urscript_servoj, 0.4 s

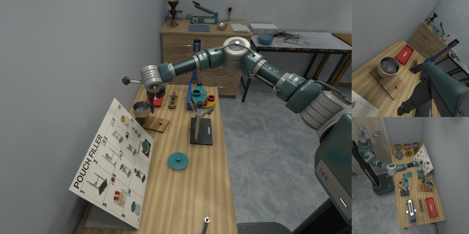R joints 111 52 -125 71 -108 90 -69, 596 -484 196, 1 -2 -100, -7 -100 2, 96, tips 15 -12 123, 24 106 124, 6 107 125, -10 40 66, -22 39 59. Torso joints 634. Base. Camera 516 251 734, -3 -76 -65, -100 3 0
servoj([1.9361, 0.9031, -2.1811, 1.2327, -1.8877, 1.5680, -1.2034])
rq_move(0)
set_thumb([0.015, -0.012, 0.123])
set_index([0.024, 0.106, 0.124])
set_middle([0.006, 0.107, 0.125])
set_ring([-0.010, 0.040, 0.066])
set_little([-0.022, 0.039, 0.059])
set_torso([0.634])
set_base([0.000, 0.000, 0.0000])

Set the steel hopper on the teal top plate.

servoj([1.8064, 0.8980, -2.1405, 0.9482, -1.8872, 1.1573, -1.7638])
set_index([0.023, 0.105, 0.124])
set_middle([0.006, 0.106, 0.125])
set_little([-0.021, 0.039, 0.059])
